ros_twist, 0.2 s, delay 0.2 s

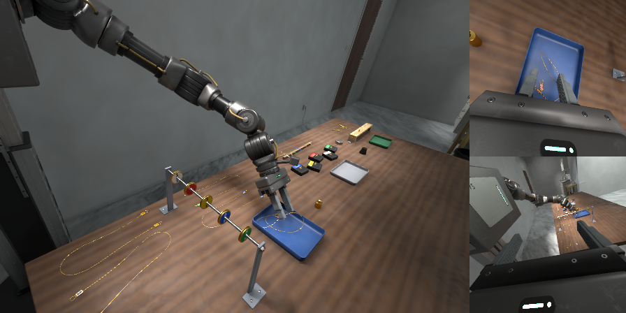R 382 -237 396, -10 99 -7, 99 9 -7, 110. L 602 630 44, 68 1 -74, 13 -99 11, 39. Base. Camera 837 165 498, -62 60 -50, 65 75 10

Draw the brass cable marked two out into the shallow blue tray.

right_twist: {linear: {x: 0.000, y: 0.000, z: 0.000}, angular: {x: 0.00, y: 0.00, z: 0.00}}
right_gripper: {position: 0.110}
left_twist: {linear: {x: -0.080, y: 0.006, z: 0.121}, angular: {x: 0.07, y: -0.03, z: -0.07}}
left_gripper: {position: 0.049}
cmd_vel: {linear: {x: 0.000, y: 0.000}, angular: {z: 0.00}}
